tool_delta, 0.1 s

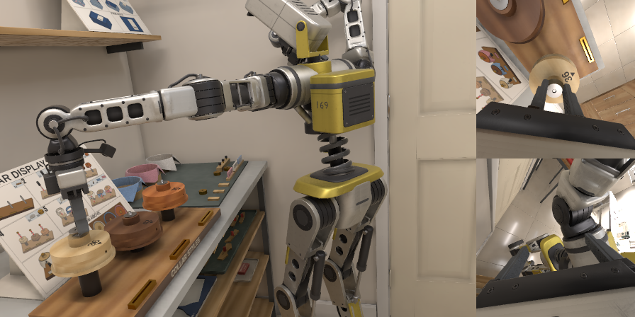R 286 74 1394, 61 64 -46, 24 -70 -67, 110. L -350 285 692, 1 100 -1, 49 -1 -87, 29. Base. Camera 467, -3 26 97, 99 11 0

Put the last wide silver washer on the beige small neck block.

R500500500 L500500502500500500490
